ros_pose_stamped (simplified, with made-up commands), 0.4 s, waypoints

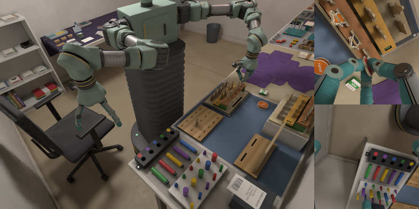R 429 -454 308, 0 0 -100, 0 100 0, 142, tips 0 -82 147, 71 41 147, -71 41 147. L 445 357 118, -5 -1 -100, -98 -20 5, 0, tips 0 10 146, 5 -4 146, -6 -4 146. Base. Camera 947 -486 781, -65 34 -68, 53 84 -9
right_pose: {position: {x: 0.4288, y: -0.4543, z: 0.3078}, orientation: {x: 0.000, y: -1.000, z: 0.000, w: 0.001}}
right_gripper: {position: 0.1421}
right_thumb: {thumb_x: 0.0000, thumb_y: -0.0818, thumb_z: 0.1467}
right_index: {index_x: 0.0707, index_y: 0.0408, index_z: 0.1467}
right_middle: {middle_x: -0.0707, middle_y: 0.0408, middle_z: 0.1467}
left_pose: {position: {x: 0.4446, y: 0.3571, z: 0.1182}, orientation: {x: 0.775, y: -0.632, z: -0.016, w: 0.020}}
left_gripper: {position: 0.0000}
left_thumb: {thumb_x: 0.0000, thumb_y: 0.0095, thumb_z: 0.1462}
left_index: {index_x: 0.0053, index_y: -0.0044, index_z: 0.1459}
left_middle: {middle_x: -0.0057, middle_y: -0.0039, middle_z: 0.1458}
base: {forward: 0.0000, left: 0.0000, turn_left: 0.000}

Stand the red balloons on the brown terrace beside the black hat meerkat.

right_pose: {position: {x: 0.4287, y: -0.4544, z: 0.3079}, orientation: {x: 0.000, y: -1.000, z: 0.000, w: 0.000}}
right_index: {index_x: 0.0707, index_y: 0.0408, index_z: 0.1468}
left_pose: {position: {x: 0.4444, y: 0.3574, z: 0.1105}, orientation: {x: 0.775, y: -0.632, z: -0.016, w: 0.020}}
left_gripper: {position: 0.0055}
left_thumb: {thumb_x: 0.0000, thumb_y: -0.0054, thumb_z: 0.1375}
left_index: {index_x: -0.0116, index_y: 0.0075, index_z: 0.1332}
left_middle: {middle_x: 0.0109, middle_y: 0.0069, middle_z: 0.1333}
base: {forward: 0.0004, left: -0.0006, turn_left: 0.000}
